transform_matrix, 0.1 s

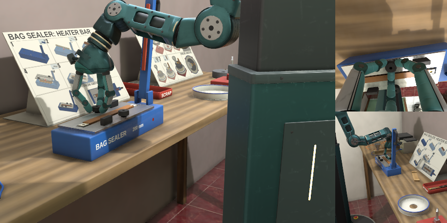R 279 347 82, 0 -1 -100, 20 -98 0, 22, tips 0 -20 152, 16 9 152, -17 10 152. Base. Camera -702 353 326, 95 -19 -26, -20 -98 0
matrix: 0.979 0.202 -0.003 0.279 0.202 -0.979 -0.005 0.347 -0.004 0.005 -1.000 0.082; gripper: 0.022; thumb: 0.000 -0.020 0.152; index: 0.016 0.009 0.152; middle: -0.017 0.010 0.152
base: 0.000 0.000 0.000

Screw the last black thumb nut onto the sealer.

matrix: 0.969 -0.247 0.005 0.278 -0.247 -0.969 -0.005 0.348 0.006 0.003 -1.000 0.082; gripper: 0.008; thumb: 0.000 -0.014 0.150; index: 0.009 0.005 0.149; middle: -0.011 0.006 0.149
